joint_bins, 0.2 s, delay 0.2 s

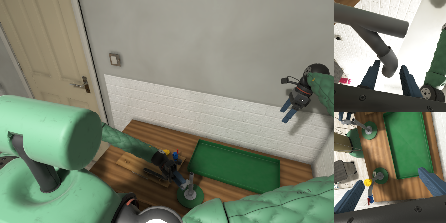R joints 113 65 -109 79 -61 98 -70, 785 -584 1247, -17 32 -93, 98 -6 -20, 110. L joints 71 25 -109 104 -1 43 -31, 493 -194 952, -58 -81 0, 0 0 100, 40. Torso joints 774. Camera -123 -344 1854, 76 27 -59, 32 -95 -2

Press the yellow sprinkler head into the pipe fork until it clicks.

128 128 128 128 128 128 128 255 128 128 128 128 128 127 128 94 128
